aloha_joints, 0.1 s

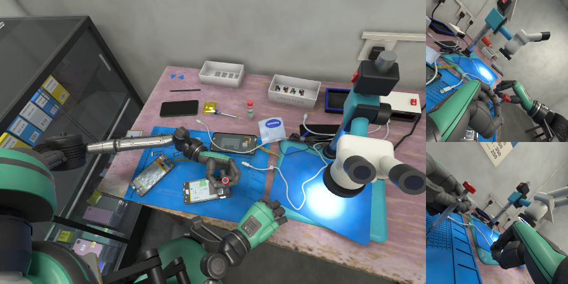R joints 24 21 -62 106 -42 -53 67, 494 46 50, 61 10 -79, 76 24 61, 0, tips 13 40 123, 21 48 125, 4 50 125, -12 51 122, -28 53 109. L joints 5 48 -21 94 138 -51 -18, 417 142 81, -27 -95 -14, -96 27 1, 0, tips 19 -38 106, 19 -54 107, 7 -45 63, -10 -43 56, -22 -41 51. Torso joints 246. Camera 362 -77 694, 13 52 -84, 88 -45 -15
[0.084, 0.834, -0.364, 1.638, 2.405, -0.882, -0.311, 0.00, 0.019, -0.038, 0.106, 0.019, -0.054, 0.107, 0.007, -0.045, 0.063, -0.010, -0.043, 0.056, -0.022, -0.041, 0.051, 0.421, 0.363, -1.075, 1.848, -0.726, -0.931, 1.171, 0.00, 0.013, 0.040, 0.123, 0.021, 0.048, 0.125, 0.004, 0.050, 0.125, -0.012, 0.051, 0.122, -0.028, 0.053, 0.109, 0.246]

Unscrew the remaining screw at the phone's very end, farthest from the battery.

[-0.033, 0.826, -0.300, 1.726, 2.418, -0.732, -0.325, 0.00, 0.021, -0.053, 0.097, 0.022, -0.040, 0.097, 0.007, -0.045, 0.063, -0.011, -0.043, 0.056, -0.021, -0.041, 0.052, 0.421, 0.362, -1.075, 1.846, -0.726, -0.931, 1.171, 0.00, 0.015, 0.042, 0.123, 0.022, 0.051, 0.125, 0.004, 0.050, 0.125, -0.012, 0.051, 0.122, -0.028, 0.053, 0.109, 0.245]
